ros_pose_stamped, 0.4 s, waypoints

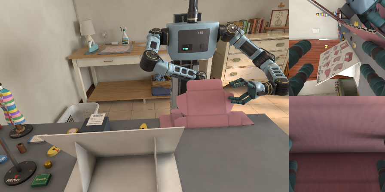R 480 -7 786, 68 0 -73, -1 100 0, 112, tips 17 -66 131, 19 69 130, -19 66 131, -19 -66 131. L 493 114 929, -4 -99 -10, 1 10 -100, 64, tips 19 40 130, 19 -41 131, -19 -42 131, -19 42 131. Base. Camera 1236 -294 1332, -88 -3 -47, 0 100 -6
right_pose: {position: {x: 0.4800, y: -0.0070, z: 0.7858}, orientation: {x: -0.003, y: 0.930, z: 0.000, w: 0.368}}
right_gripper: {position: 0.1117}
right_thumb: {thumb_x: 0.0174, thumb_y: -0.0658, thumb_z: 0.1310}
right_index: {index_x: 0.0186, index_y: 0.0685, index_z: 0.1298}
right_middle: {middle_x: -0.0186, middle_y: 0.0659, middle_z: 0.1311}
right_ring: {ring_x: -0.0186, ring_y: -0.0662, ring_z: 0.1312}
left_pose: {position: {x: 0.4932, y: 0.1143, z: 0.9292}, orientation: {x: -0.018, y: -0.741, z: 0.672, w: 0.014}}
left_gripper: {position: 0.0642}
left_thumb: {thumb_x: 0.0185, thumb_y: 0.0396, thumb_z: 0.1302}
left_index: {index_x: 0.0186, index_y: -0.0409, index_z: 0.1315}
left_middle: {middle_x: -0.0186, middle_y: -0.0417, middle_z: 0.1315}
left_ring: {ring_x: -0.0186, ring_y: 0.0417, ring_z: 0.1315}
base: {forward: 0.0000, left: 0.0000, turn_left: 0.000}

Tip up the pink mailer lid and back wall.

right_pose: {position: {x: 0.4725, y: -0.0079, z: 0.7800}, orientation: {x: -0.004, y: 0.885, z: 0.000, w: 0.467}}
right_gripper: {position: 0.1029}
right_thumb: {thumb_x: 0.0210, thumb_y: -0.0658, thumb_z: 0.1310}
right_index: {index_x: 0.0186, index_y: 0.0578, index_z: 0.1339}
right_middle: {middle_x: -0.0186, middle_y: 0.0660, middle_z: 0.1310}
right_ring: {ring_x: -0.0186, ring_y: -0.0659, ring_z: 0.1310}
left_pose: {position: {x: 0.4653, y: 0.1126, z: 0.9064}, orientation: {x: -0.031, y: -0.757, z: 0.652, w: 0.029}}
left_gripper: {position: 0.0676}
left_thumb: {thumb_x: 0.0185, thumb_y: 0.0421, thumb_z: 0.1312}
left_index: {index_x: 0.0186, index_y: -0.0418, index_z: 0.1314}
left_middle: {middle_x: -0.0186, middle_y: -0.0420, middle_z: 0.1315}
left_ring: {ring_x: -0.0186, ring_y: 0.0420, ring_z: 0.1314}
